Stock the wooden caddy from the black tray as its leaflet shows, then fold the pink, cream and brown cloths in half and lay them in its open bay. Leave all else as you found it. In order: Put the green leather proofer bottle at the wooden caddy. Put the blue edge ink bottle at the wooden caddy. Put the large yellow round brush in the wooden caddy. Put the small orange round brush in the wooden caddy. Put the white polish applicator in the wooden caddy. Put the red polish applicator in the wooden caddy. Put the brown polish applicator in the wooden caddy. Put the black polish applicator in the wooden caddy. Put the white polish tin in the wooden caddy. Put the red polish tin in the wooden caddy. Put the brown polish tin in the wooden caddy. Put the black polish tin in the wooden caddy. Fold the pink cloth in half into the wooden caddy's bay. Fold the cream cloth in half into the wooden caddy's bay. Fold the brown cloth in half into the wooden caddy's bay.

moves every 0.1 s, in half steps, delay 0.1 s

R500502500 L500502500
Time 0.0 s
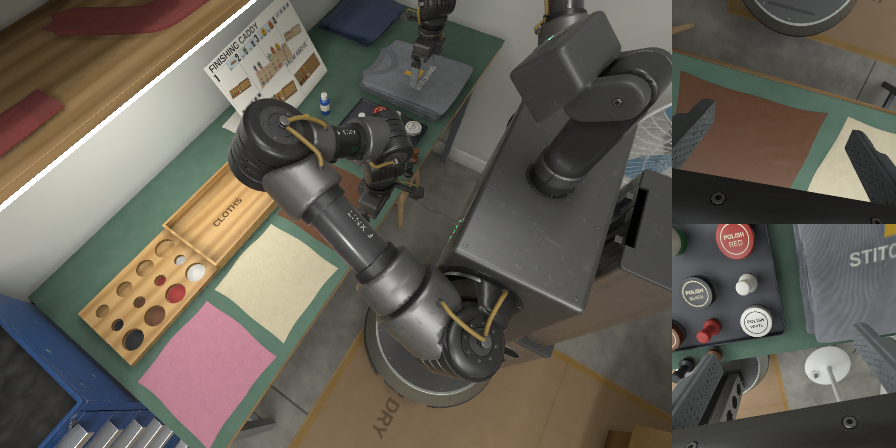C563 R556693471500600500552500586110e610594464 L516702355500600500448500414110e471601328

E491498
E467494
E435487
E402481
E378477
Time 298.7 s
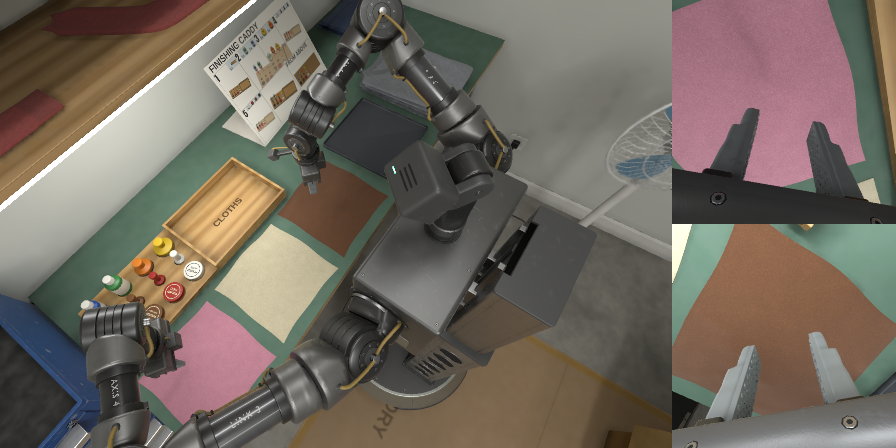C563 R473717389500600501479499598042e520622427 L395724275499600499464500593042e427646223

R502502498 B500500502
R501502496 B500500504
R501502496500498500500 L503500505 B500500506
R499502494 L503500507500502500500 B500500507
L502500511 B500500507
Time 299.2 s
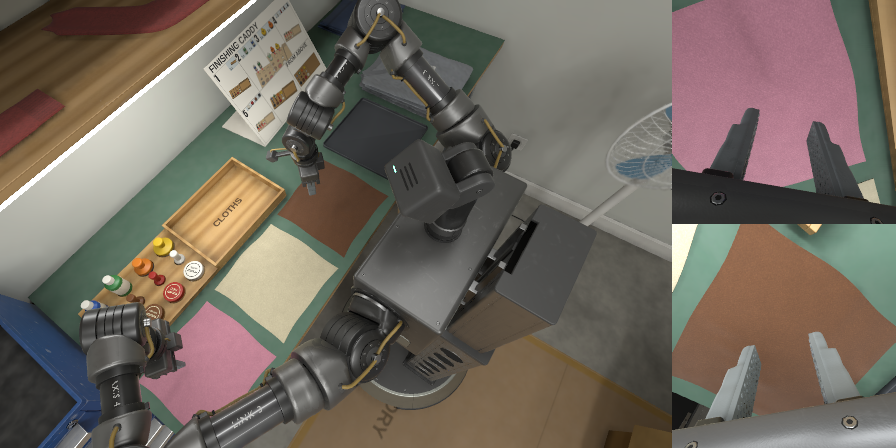C563 R472718388500600501477499597042e517622425 L396723274499600499463500593042e427645221

R499500494 L501502513500502500500 B500500508
R499500494 L498502516500504500500 B501500510
R497500493500498500500 L498502516 B501500511
R498500491 L496502517502504499500 B501500512
R498502491 L497502520502504499500 B501500514
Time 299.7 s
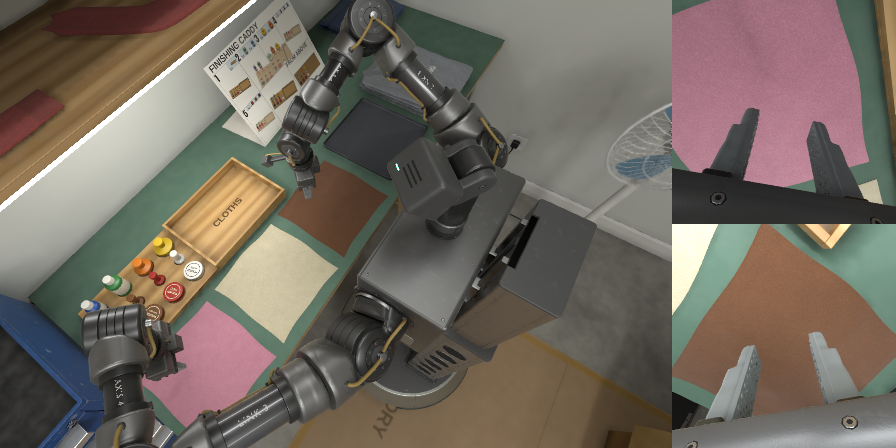C563 R468718384500600500473500596042e511622422 L396723273500600499463501593042e429644220

R500502494 L498500524500506500500 B501500516
R499502498500498500500 L498500529 B501500517
R499502496 L498500530500506500500 B500500518
R498500493 L495502532502506501500 B499500519
R499500491 L494502532502508501500 B499500521
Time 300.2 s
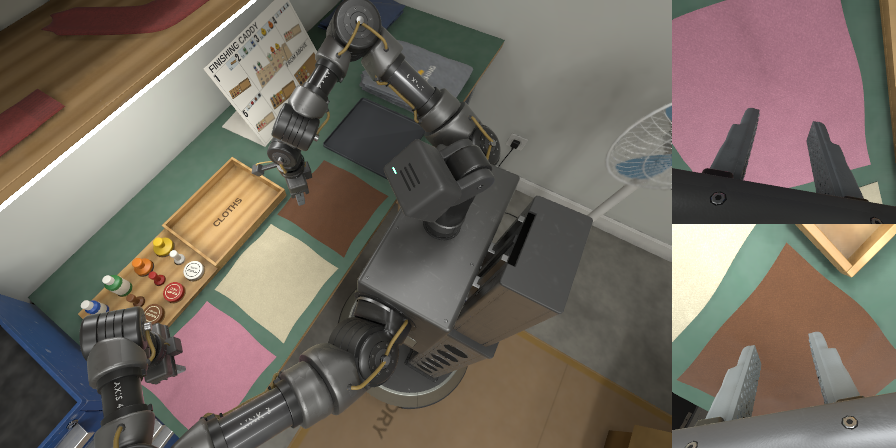C563 R463718379500600500466500594042e503622418 L396723272500600499462501592042e431642220

R499502489500498500500 L492502531500506500500 B499500521
L489506532500508500500 B500500521
R494502487 L485508535502508501500 B501500521
L486510537503508499500e474478569 B502500521
L486506542503510499500 B502500521
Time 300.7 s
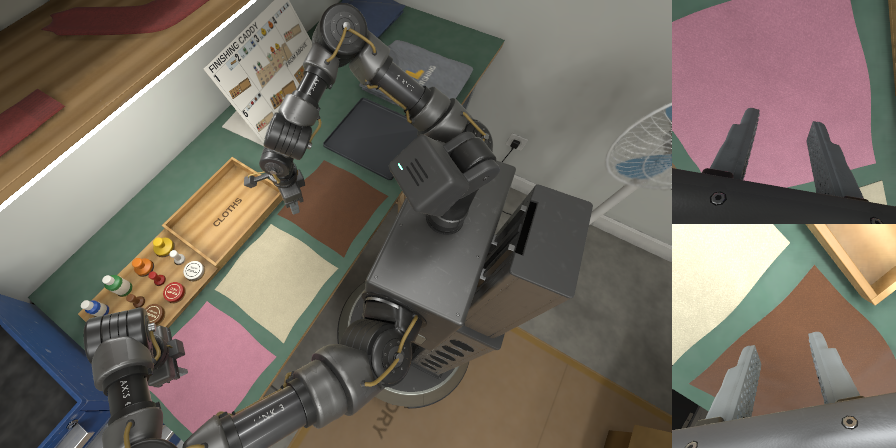C563 R458717371500600500458500591042e493623410 L398723270500600499460501592042e434641218

L488504545500510500500 B502500521
L489502550500510500500 B503500521
R500502496 L490502550500510500500 B503500522
L486502551502510501500 B502500523
R501502494 L488502550502510501500 B502500523
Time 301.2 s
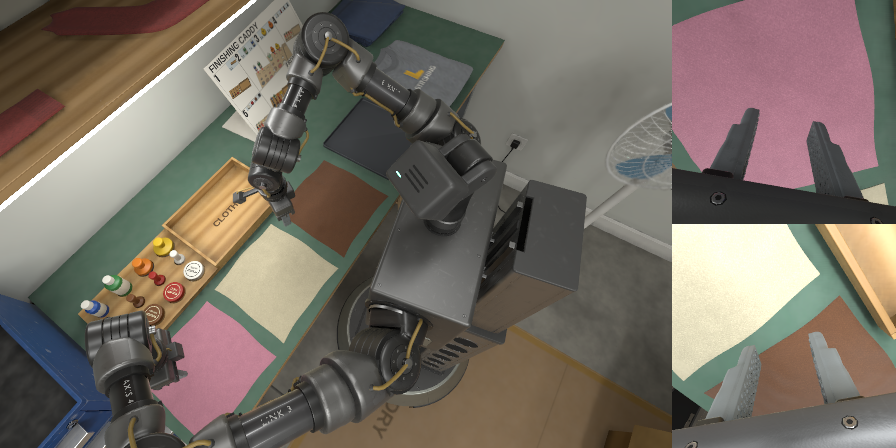C563 R452718362500600500450500587042e484623404 L397723269500600499460501592042e437638219

L489500551502510501500 B502500524
R500500496 L490502552500510500500 B502500524
R498500496500498500500 L488502553500510500500 B501500525
L489502554500510500500 B501500525
L489502555502512501500 B501500525
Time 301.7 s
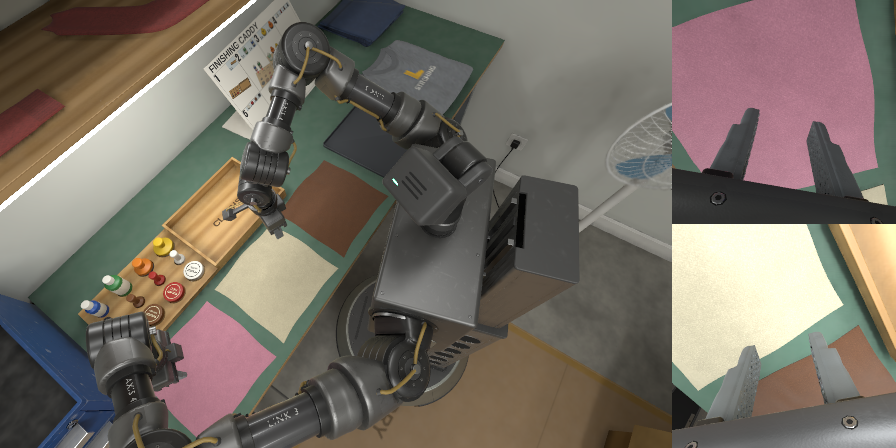C563 R447718351500600500441500581042e475623397 L397723268500600499460501592042e439637220

L488500554502512501500e473486590 B501500524
R502502497 L487502554500510500500 B501500525
L488502555499510502500 B502500525
L490502554500510500500 B502500524
L489500554500512500500 B501500523
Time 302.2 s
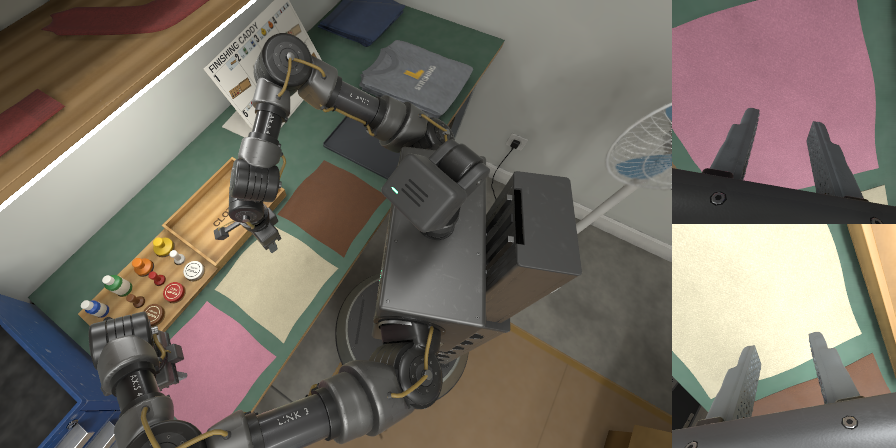C563 R444718342500600500434500575042e467623389 L397723268500600499460501592042e442636223

R501500498 L489502555500512500500 B501500523
L489502554502510501500 B501500523
L490502552502510501500 B501500523
L490502550500510500500 B501500522
R501500499500502500500 L491502549500510500500 B501500521
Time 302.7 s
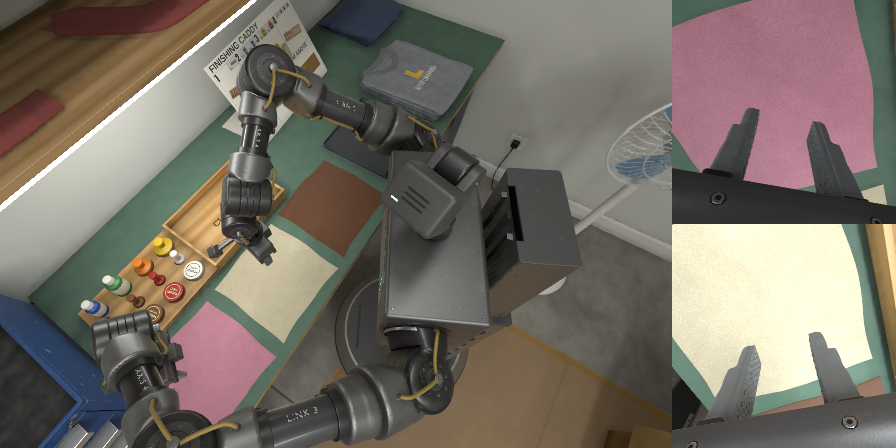C563 R441718331500600500427500569042e460623382 L397723269500600499460501592042e445636226

R503500500 L491502550500510500500 B501501521
L492502548501510501500 B501501520
R503502500 L491502548501508501500 B501501519
R501502501 L492502544500508500500 B501501518
L493502542500508500500 B501501517
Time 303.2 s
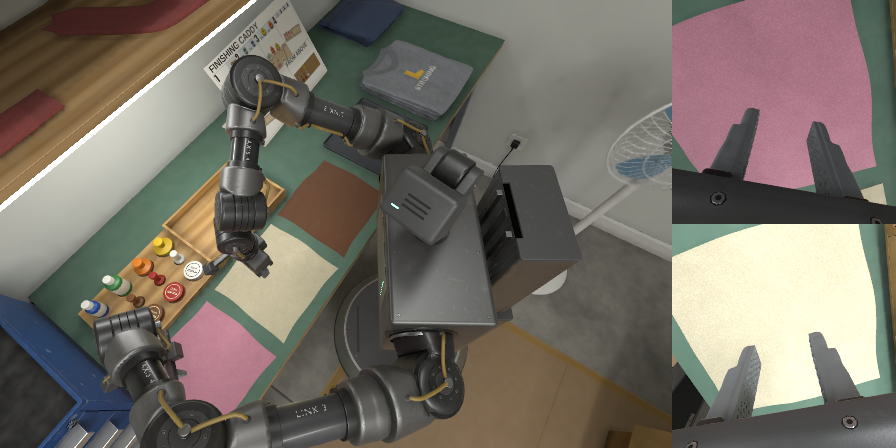C563 R440718324500600500423500564042e455623375 L397723270500600500461500592042e448637230

R501500501 L494502541500508500500e486500588 B501501517
R503500500501502502500 L496502538500508500500e485504585 B501501515
R503500500 L496500535500508500500e485504584 B501501514
R503500500 L497502534500508500500 B500501513
R501502502 L496504529500506500500 B500501513
